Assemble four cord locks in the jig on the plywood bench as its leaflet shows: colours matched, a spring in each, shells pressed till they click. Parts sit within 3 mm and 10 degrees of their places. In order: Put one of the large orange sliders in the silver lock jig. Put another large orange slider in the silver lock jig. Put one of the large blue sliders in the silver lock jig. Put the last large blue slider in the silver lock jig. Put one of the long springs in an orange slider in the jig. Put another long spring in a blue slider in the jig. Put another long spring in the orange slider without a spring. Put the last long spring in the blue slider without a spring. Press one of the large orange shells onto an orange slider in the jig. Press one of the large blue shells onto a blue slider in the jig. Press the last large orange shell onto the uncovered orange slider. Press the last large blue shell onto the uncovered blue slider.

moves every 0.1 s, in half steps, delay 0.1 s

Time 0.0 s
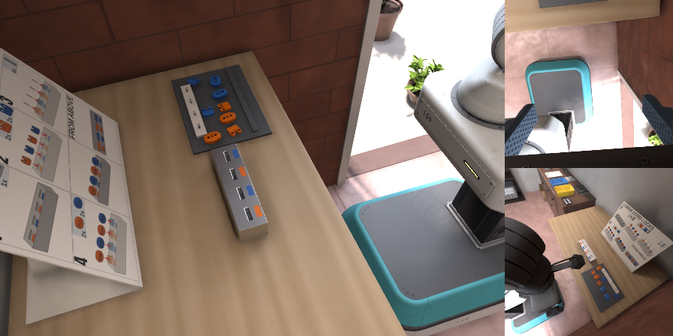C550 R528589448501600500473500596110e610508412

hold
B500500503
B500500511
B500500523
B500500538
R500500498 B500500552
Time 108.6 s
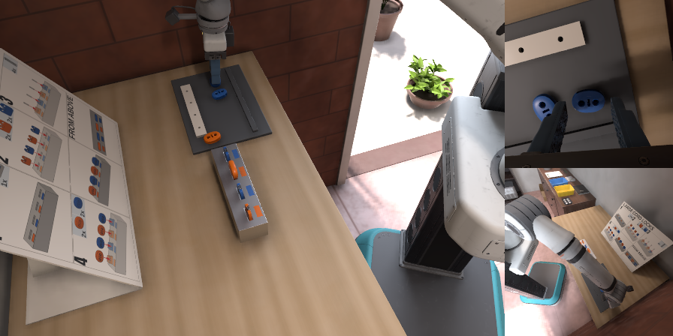C550 R469658455491600499487500599045e535551405

R500506500
R500520500
R500526500
R500522500
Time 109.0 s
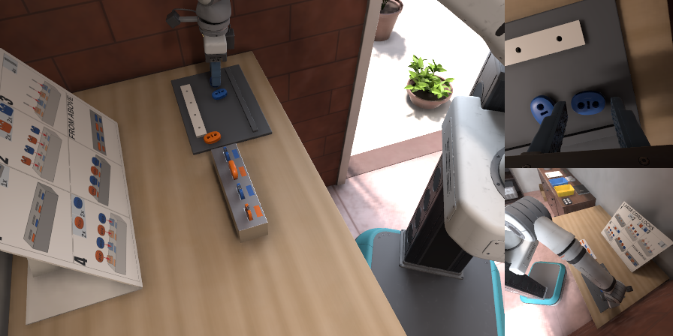C550 R469660455491600499487500599045e534551405

R500512500
R502508500
hold
hold
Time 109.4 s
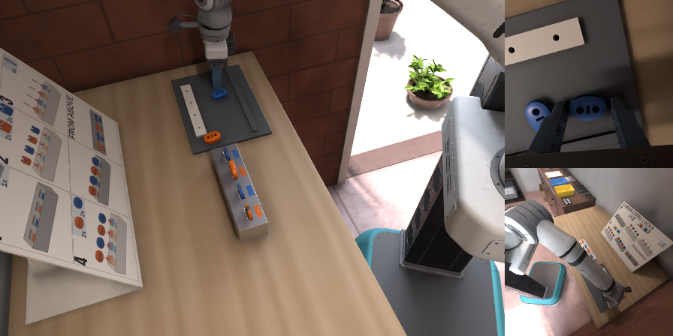C550 R469663455491600499487500599045e534553406

hold
R500500500500500500486
hold
hold
hold
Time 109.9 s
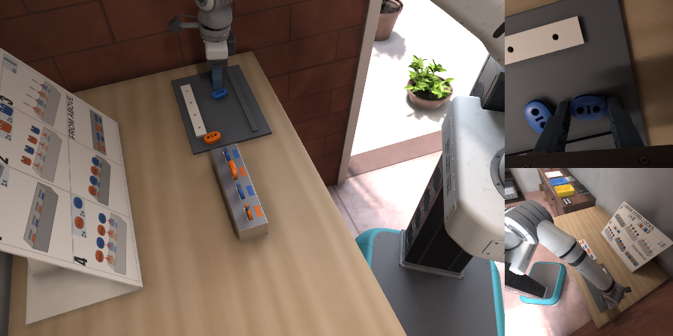C550 R469663455491600499487500599038e534553406

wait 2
R500496498500500500492
R500488498
R500478500
R498470500
R500472500
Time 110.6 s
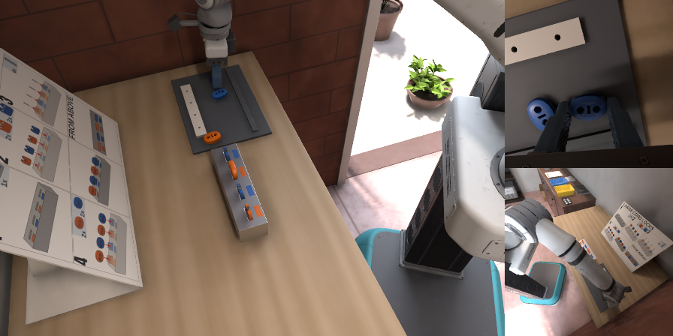C550 R469661455491600499487500599037e534552405

hold
R500496500
hold
hold
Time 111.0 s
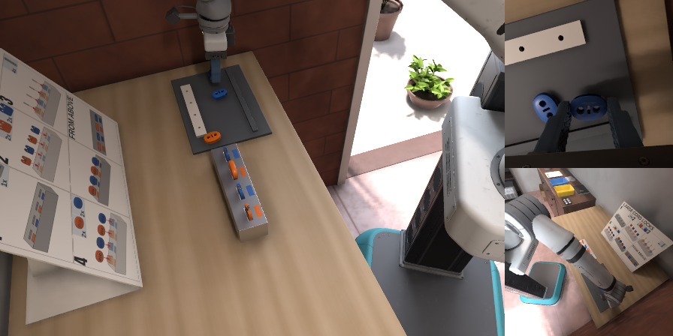C550 R469658455491600499487500599037e535550405

R502480484491520507500
R503462470479540514500
R503450455472554517500
R505454447466558518500
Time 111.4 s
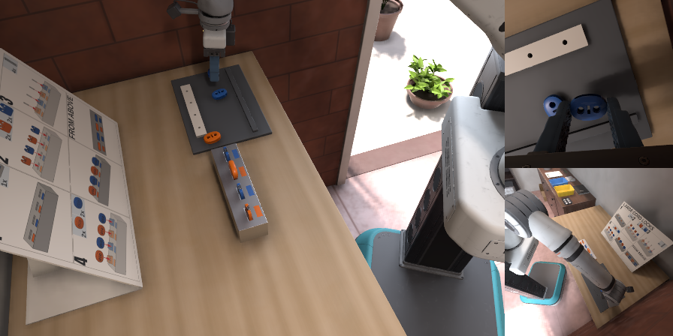C550 R469654452486599494500506600037e537546404

R506460439461560516500
R507466433461560516500
R507472427459560512500
R506474425457558510500
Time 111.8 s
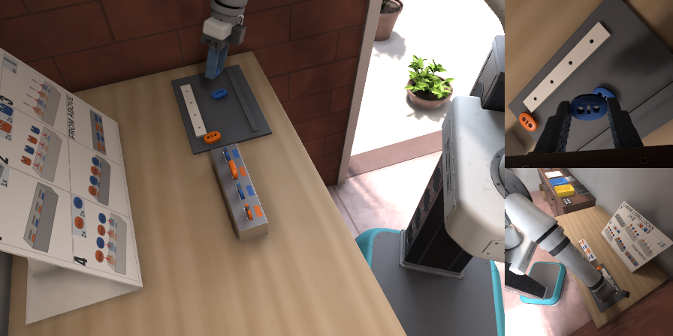C550 R471646440469593480538531587037e543536402

R508476425453556511500
R510478423451556509500
R510478421450554507500
R510478421448552505500
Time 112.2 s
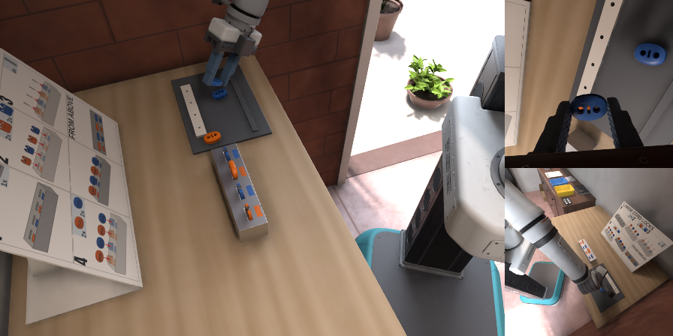C550 R472641425452582468564557551037e548528398

R510478421446550505500
R512480420444548506500
R512480418442546506500
R512482418440544504500
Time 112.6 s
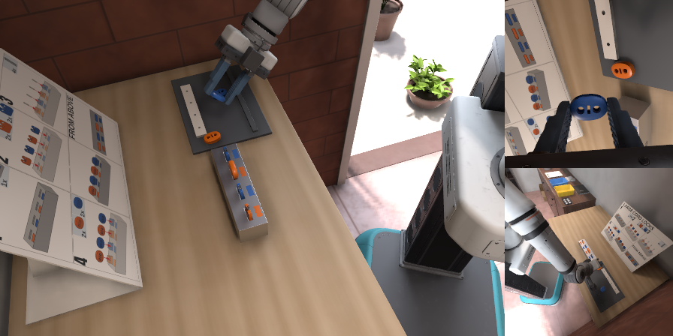C550 R474637409436567461572570502037e552522395

R512484418440542504500
R514486418440540504500
R516492418438536504500
R518496418436534507500
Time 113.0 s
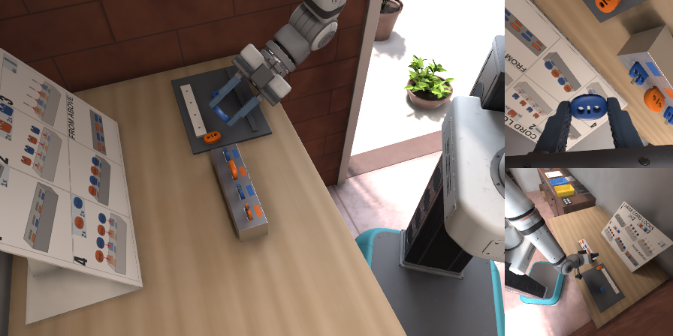C550 R477633392422548459563562453037e551521391

R518504418436532507500
R518510420436532507500
R518524424436530507500
R519538430440526506500
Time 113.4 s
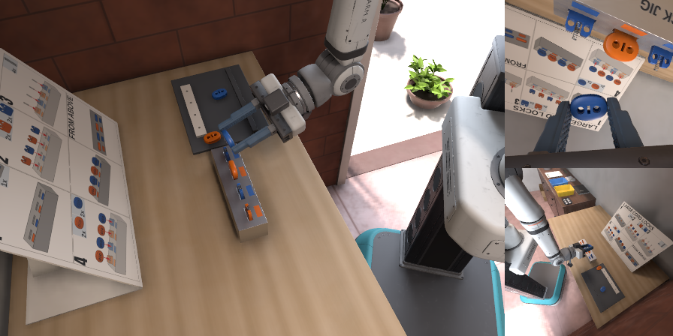C550 R480634376411527462546535418037e543526390

R516546444450522507500
R512546461460518506500
R506532481476510504500
hold
